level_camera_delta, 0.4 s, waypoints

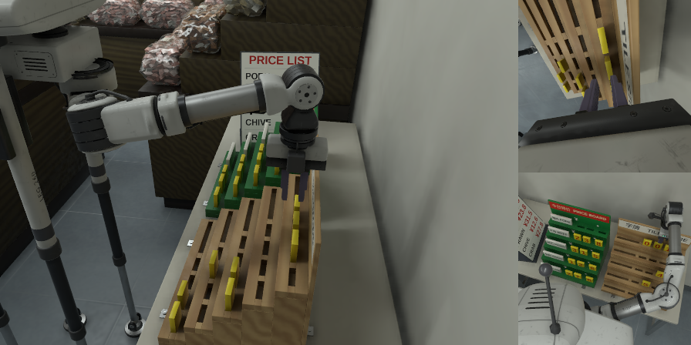R 83 462 648, 1 100 0, 99 -1 -11, 22. Base. Camera 783, 2 54 84, 100 -3 0

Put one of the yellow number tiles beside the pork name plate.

R504522440501500500500 B500500500
